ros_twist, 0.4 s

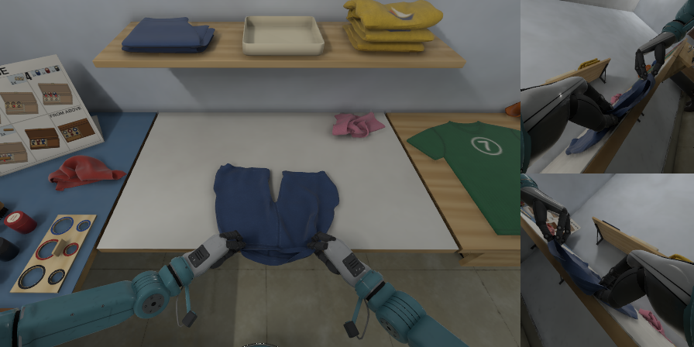R 386 -135 23, 61 43 -67, 55 39 74, 0, tips 15 34 123, 22 47 125, 5 46 124. L 386 53 24, 48 -56 -67, -43 51 -74, 0, tips 15 -36 125, 21 -50 125, 5 -48 126. Base. Head 0 50. Camera 130 0 606, 65 0 -76, 0 -100 0

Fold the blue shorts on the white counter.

right_twist: {linear: {x: -0.017, y: -0.013, z: 0.004}, angular: {x: 0.02, y: -0.02, z: 0.00}}
right_gripper: {position: 0.000}
right_thumb: {thumb_x: -0.003, thumb_y: -0.049, thumb_z: 0.016}
right_index: {index_x: 0.007, index_y: 0.062, index_z: 0.020}
right_middle: {middle_x: -0.003, middle_y: 0.048, middle_z: 0.011}
left_twist: {linear: {x: 0.000, y: 0.000, z: 0.000}, angular: {x: 0.00, y: 0.00, z: 0.00}}
left_gripper: {position: 0.000}
left_thumb: {thumb_x: 0.000, thumb_y: 0.000, thumb_z: 0.000}
left_index: {index_x: 0.000, index_y: 0.000, index_z: 0.000}
left_middle: {middle_x: 0.000, middle_y: 0.000, middle_z: 0.000}
cmd_vel: {linear: {x: 0.000, y: 0.000}, angular: {z: 0.000}}
head: {pan: 0.00, tilt: 0.00}
